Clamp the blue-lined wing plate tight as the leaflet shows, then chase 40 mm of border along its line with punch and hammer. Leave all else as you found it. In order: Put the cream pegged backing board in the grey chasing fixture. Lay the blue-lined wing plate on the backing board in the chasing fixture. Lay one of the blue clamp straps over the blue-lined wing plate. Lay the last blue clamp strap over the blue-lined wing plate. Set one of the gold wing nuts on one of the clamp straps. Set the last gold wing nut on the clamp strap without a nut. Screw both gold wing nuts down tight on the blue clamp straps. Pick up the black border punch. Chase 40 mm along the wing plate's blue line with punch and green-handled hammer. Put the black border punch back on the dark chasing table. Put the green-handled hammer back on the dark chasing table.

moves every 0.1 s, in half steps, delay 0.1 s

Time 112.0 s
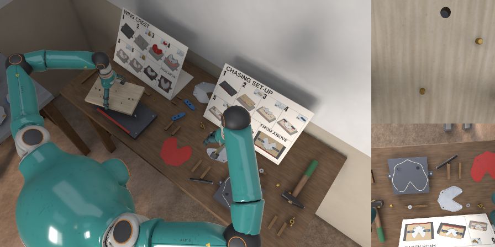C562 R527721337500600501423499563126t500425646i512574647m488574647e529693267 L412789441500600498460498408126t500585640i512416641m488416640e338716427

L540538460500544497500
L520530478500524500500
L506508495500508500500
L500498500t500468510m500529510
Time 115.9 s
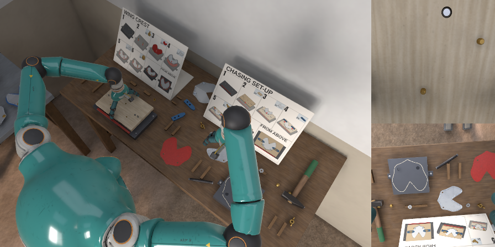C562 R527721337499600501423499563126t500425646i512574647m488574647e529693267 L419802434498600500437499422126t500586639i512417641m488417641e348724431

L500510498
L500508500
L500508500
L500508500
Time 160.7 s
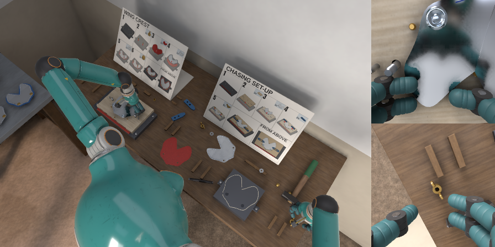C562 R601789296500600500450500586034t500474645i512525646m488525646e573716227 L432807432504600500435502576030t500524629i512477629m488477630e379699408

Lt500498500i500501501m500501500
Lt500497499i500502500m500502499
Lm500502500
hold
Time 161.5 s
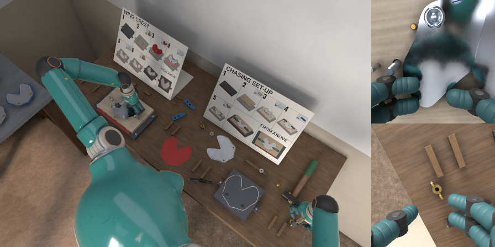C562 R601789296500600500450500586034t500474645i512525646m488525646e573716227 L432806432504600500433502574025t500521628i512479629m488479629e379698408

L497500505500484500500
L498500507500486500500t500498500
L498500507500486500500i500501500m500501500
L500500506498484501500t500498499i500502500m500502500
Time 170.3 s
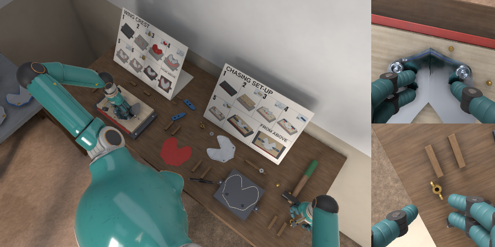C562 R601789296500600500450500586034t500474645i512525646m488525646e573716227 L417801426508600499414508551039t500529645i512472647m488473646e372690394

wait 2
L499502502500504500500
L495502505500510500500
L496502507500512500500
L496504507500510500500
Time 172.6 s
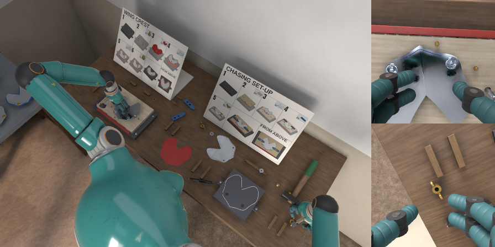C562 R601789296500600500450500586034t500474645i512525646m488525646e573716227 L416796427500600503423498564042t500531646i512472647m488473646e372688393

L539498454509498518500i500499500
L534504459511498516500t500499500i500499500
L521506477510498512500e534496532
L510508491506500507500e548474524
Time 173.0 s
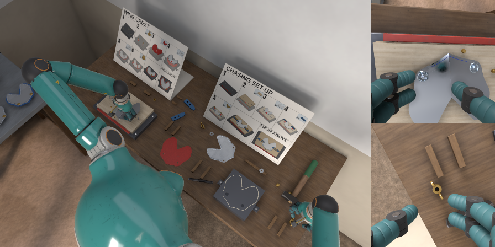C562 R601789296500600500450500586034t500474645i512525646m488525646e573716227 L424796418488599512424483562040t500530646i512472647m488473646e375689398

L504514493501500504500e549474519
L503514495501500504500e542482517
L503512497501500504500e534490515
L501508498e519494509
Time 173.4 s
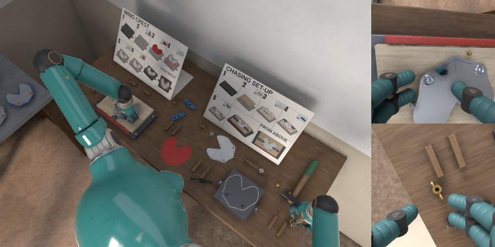C562 R601789296500600500450500586034t500474645i512525646m488525646e573716227 L424798417483598514424478562040t500529646i512472647m488473646e385684402

hold
hold
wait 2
L500502500
L500506500
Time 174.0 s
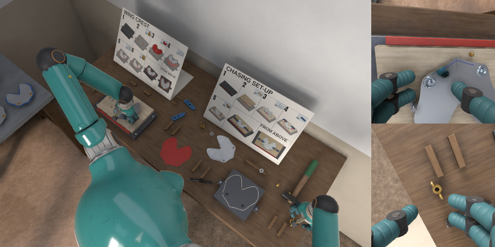C562 R601789296500600500450500586034t500474645i512525646m488525646e573716227 L424799417483598514424478562040t500529646i512472647m488473646e388683404

L500508500
L500506500
L500506500
L500506500
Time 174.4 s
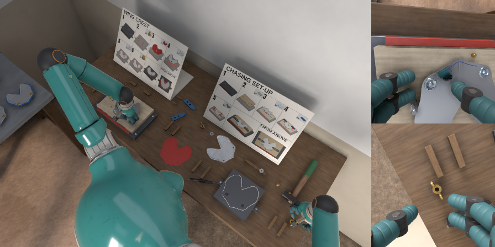C562 R601789296500600500450500586034t500474645i512525646m488525646e573716227 L424800417483598514424478562040t500529646i512472647m488473646e388685405

L500508500
L500506500
L498500501
hold
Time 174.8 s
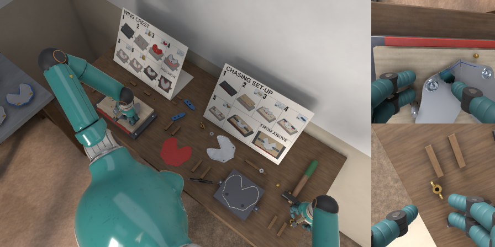C562 R601789296500600500450500586034t500474645i512525646m488525646e573716227 L425801417483598514424478562040t500529646i512473646m488473646e388686405

L500500500
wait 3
L497500503
L493500504
L491500505501500502500
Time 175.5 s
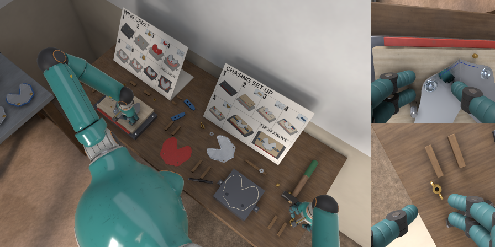C562 R601789296500600500450500586034t500474645i512525646m488525646e573716227 L424801417483598514424478562040t500529646i512472646m488473646e388685405

L489500505i500500501
L489500505
L490500503
L494502502
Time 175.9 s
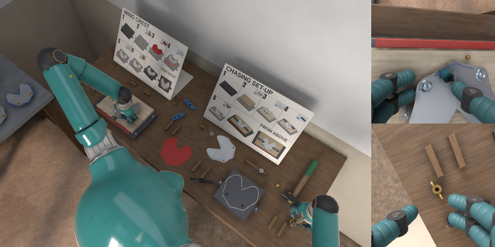C562 R601789296500600500450500586034t500474645i512525646m488525646e573716227 L422801418482597514425477562040t500529646i512472647m488472646e388684404

hold
hold
L494500502
L490500503502502499500
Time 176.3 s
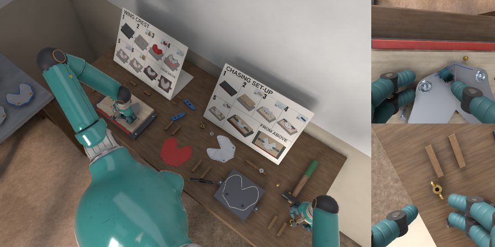C562 R601789296500600500450500586034t500474645i512525646m488525646e573716227 L421801419483597514424478562040t500529646i512472647m488472646e388683404

L493500504i500500499
L495500504500500500500
L495500504
L494500502
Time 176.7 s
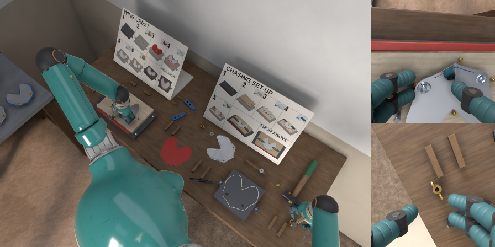C562 R601789296500600500450500586034t500474645i512525646m488525646e573716227 L420801419483597514425478562040t500529646i512472646m488472646e388682403

hold
hold
hold
hold
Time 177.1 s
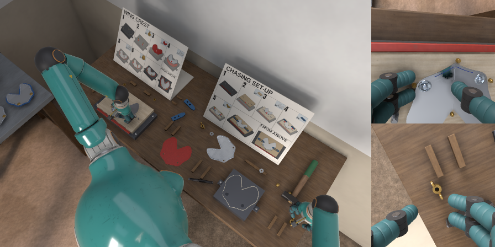C562 R601789296500600500450500586034t500474645i512525646m488525646e573716227 L419801419483597514425478562040t500529646i512472646m488472646e388682402

L501500502
L501502504
L499502504
hold
L499500502
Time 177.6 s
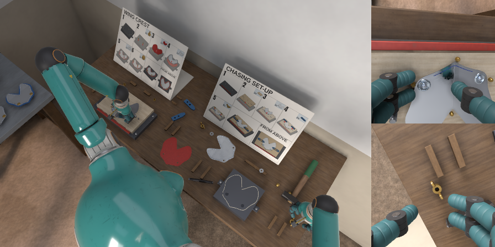C562 R601789296500600500450500586034t500474645i512525646m488525646e573716227 L419801420483597514425478562040t500529646i512472646m488472646e388682403

L497500503
hold
hold
hold
L509474510492500494500
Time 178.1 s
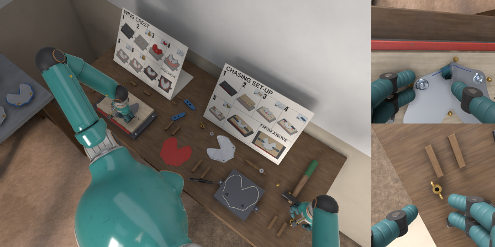C562 R601789296500600500450500586034t500474645i512525646m488525646e573716227 L419801420483597514425478562040t500529646i512472646m488472646e388682402

L519454522487498485500
L536464538486500481500
L549488548487500483500
L555500555487500483500
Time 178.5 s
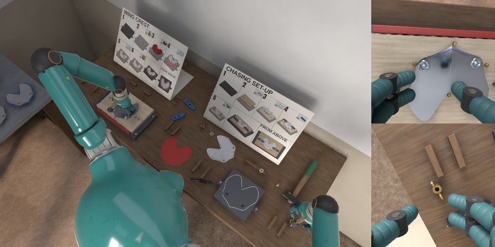C562 R601789295500600500450500586034t500474645i512525646m488525646e573716227 L423794425492599507423489563040t500529646i512472646m488472646e387678398

L552504552487500483500
L540516538487500485500
L524528524490500486500
L510530514493500490500
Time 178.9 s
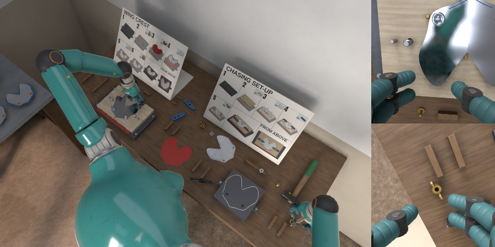C562 R601789296500600500450500586034t500474645i512525646m488525646e573716227 L434796435504600496423505563040t500529646i512472646m488472646e385688406

L503524503496500495500
L503514495
L504504491
L505500488500500500500
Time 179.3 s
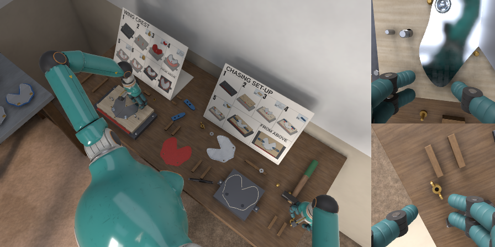C562 R601789296500600500450500586034t500474645i512525646m488525646e573716227 L436801436509599492423512563040t500529646i512472646m488472646e385693409

L504500491
L504500493
L503500495
hold
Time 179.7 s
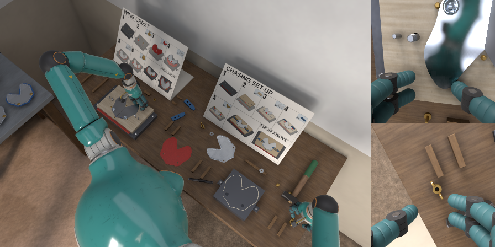C562 R601789296500600500450500586034t500474645i512525646m488525646e573716227 L437801434509599492423512563040t500529646i512472646m488472646e385693409

hold
hold
L499498504
L498492507
L497478505
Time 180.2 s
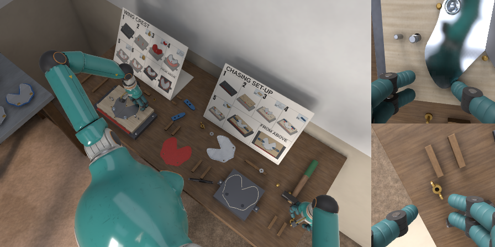C562 R601789296500600500450500586034t500474645i512525646m488525646e573716227 L437801434509599492423512563040t500529646i512472646m488472646e385693409

L499462502
L500444500
L500436500
L500458500
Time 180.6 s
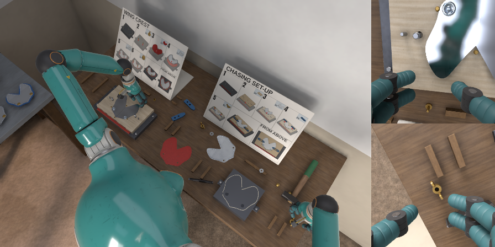C562 R601789296500600500450500586034t500474645i512525646m488525646e573716227 L437793435509599492423512563040t500529646i512472646m488472646e385688405

L502486499
hold
hold
hold
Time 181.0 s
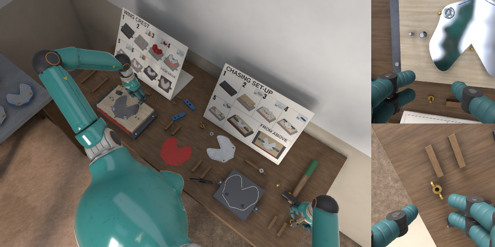C562 R601789296500600500450500586034t500474645i512525646m488525646e573716227 L437787435509599492423512563040t500529646i512472646m488472646e384685402

Lt500506502i500493502m500493502
Lt500520504i500483503m500481504
Lt500536502i500466502m500463502
Lt500538499i500464500m500462499
Lt500528496m500474497
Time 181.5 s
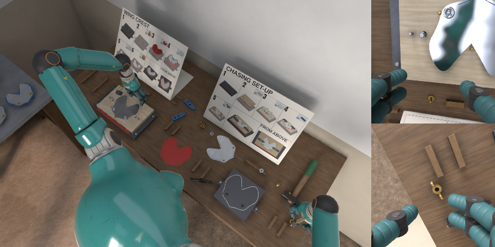C562 R601789296500600500450500586034t500474645i512525646m488525646e573716227 L437787435509599492423512563074t500547650i512457650m488455650e384685402

Li500485497m500485496
Lt500506498i500492498
Lm500496499
L502500499500504500500t500497499i500502499m500504500
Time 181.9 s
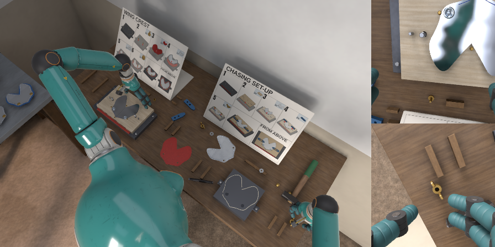C562 R601789296500600500450500586034t500474645i512525646m488525646e573716227 L437787435509599492423512563126t500574646i512429648m488428647e384685402

L512500497504526499500t500488500i500511500m500512500
L524500495505550496500
L529502494505560496500t500489499i500510499m500510499
L529502494508560498500t500493499i500510499m500511499
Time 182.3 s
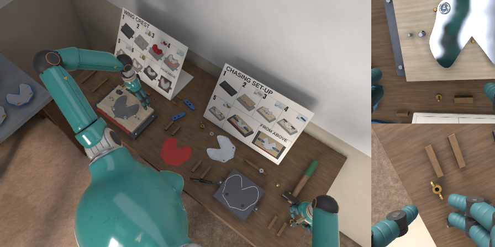C562 R601789296500600500450500586034t500474645i512525646m488525646e573716227 L439787434509599492437511577112t500565646i512436647m488437647e384686404

L529500494508560498500t500494500i500511500m500512500
L529500494506562498500t500495500i500512500m500512500
L527502494505562496500t500494500i500512499m500513497
L527502494505560496500t500493500i500512495m500512493
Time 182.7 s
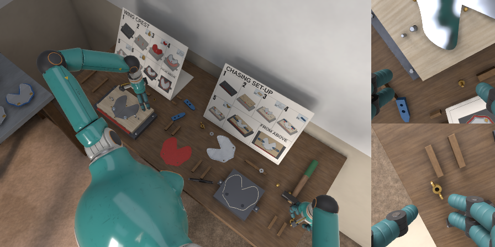C562 R601789296500600500450500586034t500474645i512525646m488525646e573716227 L446787433507600494479508597092t500558646i512448647m488449646e385691407

L529500494506560498500t500492500i500512489m500513487
L529500494506562498500t500491499i500513485m500512487
L527500494506562498500t500491496i500511489m500511491
L527502494506560498500t500490492i500510493m500509495
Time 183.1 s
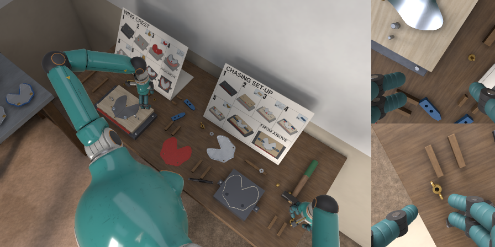C562 R601789296500600500450500586034t500474645i512525646m488525646e573716227 L452788432506600494526504596066t500549646i512465637m488466635e386697411

L529502494506560498500t500490489i500503498m500503499
L529502492506562498500t500488487i500504499m500503499
L529500494504562499500t500490491m500502500
L527500494504560499500t500492495
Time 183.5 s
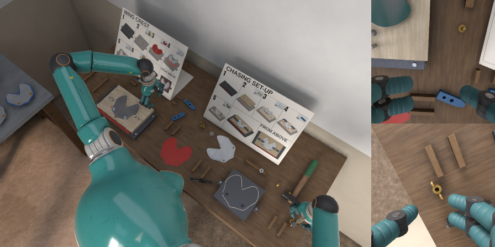C562 R601789296500600500450500586034t500474645i512525646m488525646e573716227 L458788430505600496567500574045t500535635i512473631m488473631e388703416

L527500494504560499500t500499502m500501500
L529502492504562499500t500503503i500503499m500503499
L529502494506562498500t500499499i500501500m500500501e520528517
L527500494504560501500t500496498m500500501e521524517
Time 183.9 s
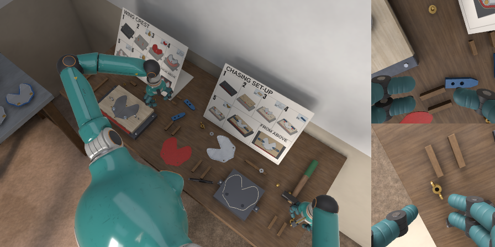C562 R601789296500600500450500586034t500474645i512525646m488525646e573716227 L465788429504600496594498535038t500530632i512475630m488475630e391711420

L527500494504560501500m500499501
L527502494504562499500
L529500494504562499500m500500499
L529502494502560501500
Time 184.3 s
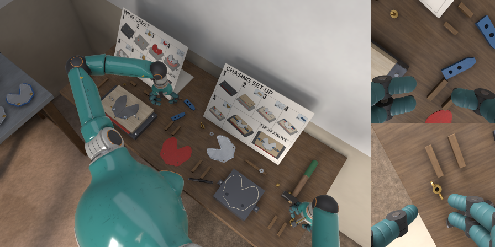C562 R601789296500600500450500586034t500474645i512525646m488525646e573716227 L471788427503600498599497488034t500527630i512475630m488475631e396717424

L529502494502560501500
L527502494504562501500
L527500494504562501500
L527500494502562501500
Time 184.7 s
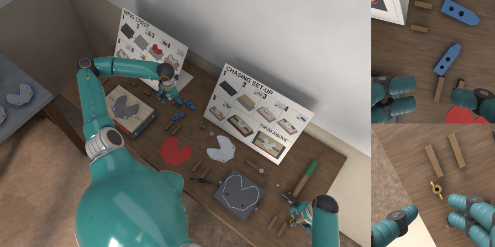C562 R601789296500600500450500586034t500474645i512525646m488525646e573716227 L477789426501600499583499444034t500526630i512475630m488475630e402724427

L529502494501562502500
L527502494502556501500
L515500496502534499500
L503500497500512500500
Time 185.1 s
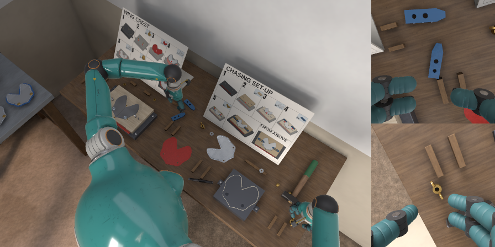C562 R601789296500600500450500586034t500474645i512525646m488525646e573716227 L484789425500600500550500413034t500526630i512475630m488475630e409729429

hold
hold
L502540501
L502578501499498498500
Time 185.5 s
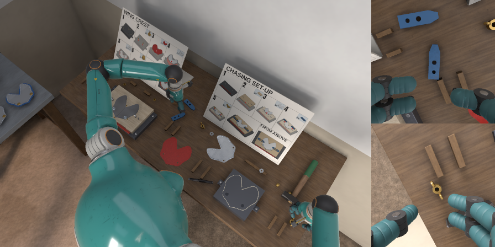C562 R601789296500600500450500586034t500474645i512525646m488525646e573716227 L484789425500600500545500411034t500526630i512475630m488475630e410729429

L500594500
L500584500
L500570500500498500500
L500548500
